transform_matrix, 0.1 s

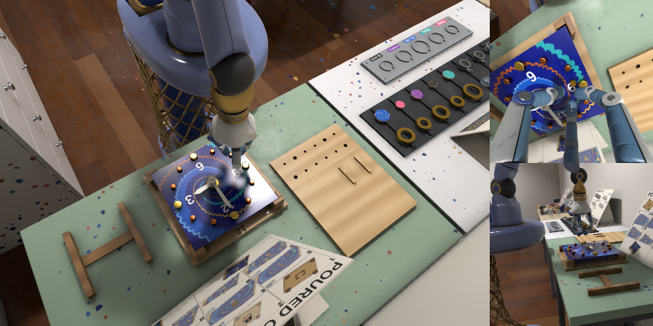R 395 -97 100, 0 0 -100, 84 54 0, 17, tips 0 -20 145, 12 7 144, -13 7 144. Base. Camera 721 -294 715, -41 29 -86, 55 83 1
matrix: -0.541 0.841 0.001 0.395 0.841 0.541 0.000 -0.097 0.000 0.001 -1.000 0.100; gripper: 0.017; thumb: 0.000 -0.020 0.145; index: 0.012 0.007 0.144; middle: -0.013 0.007 0.144
base: 0.000 0.000 0.000

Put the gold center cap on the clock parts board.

matrix: -0.585 0.811 0.001 0.394 0.811 0.585 0.000 -0.090 0.000 0.001 -1.000 0.095; gripper: 0.024; thumb: 0.000 -0.023 0.146; index: 0.018 0.010 0.146; middle: -0.017 0.010 0.146
